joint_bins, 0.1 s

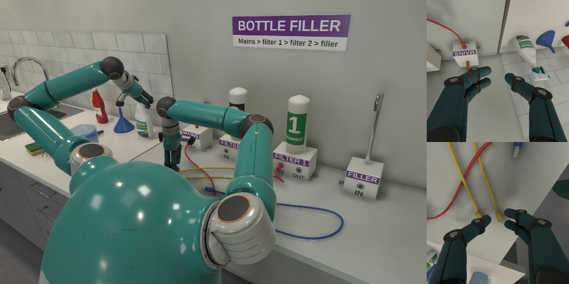R joints 120 9 -67 84 90 -91 -101, 356 208 86, 12 11 -99, -92 -37 -15, 22, tips 0 -20 145, 12 19 146, -12 19 146. L joints 105 116 -52 128 87 -86 -49, 434 416 270, 65 25 -72, -9 96 25, 23, tips 0 21 146, 12 -19 147, -12 -20 147. Torso joints 440. Base. Camera -294 -436 628, 72 52 -46, 56 -83 -6

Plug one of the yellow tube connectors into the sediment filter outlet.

133 111 129 98 133 122 104 47 128 128 128 128 128 128 128 128 128 128 128 128 128 128 128 128 47 128 128 128 128 128 128 128 128 128 128 128 128 128
